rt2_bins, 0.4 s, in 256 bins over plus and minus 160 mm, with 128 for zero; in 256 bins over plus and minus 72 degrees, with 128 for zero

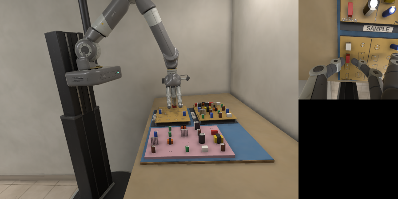R 477 206 74, 1 0 -100, 30 -95 0, 17, tips 0 -22 176, 30 122 160, 0 19 179, -30 122 160. Base. Camera 780 -785 381, -42 87 -26, 91 40 -10

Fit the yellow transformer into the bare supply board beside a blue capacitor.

0 156 93 141 127 128 128 189 128 119 128 128 129 126 128 137 128 128 129 126 128 128 128
